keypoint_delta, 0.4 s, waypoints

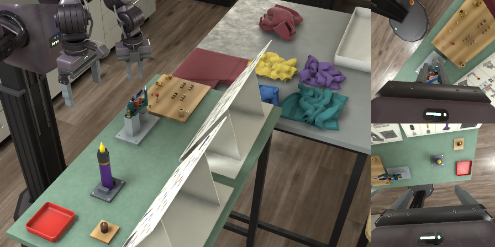R -269 719 1018, 0 100 0, -44 0 -90, 110. L -166 874 1324, 0 100 0, 98 0 19, 25. Base. Camera 1047, 0 63 77, 100 0 0

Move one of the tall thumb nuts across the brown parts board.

R500500500499500500499500500 L500521519479499531518500472 B500500500
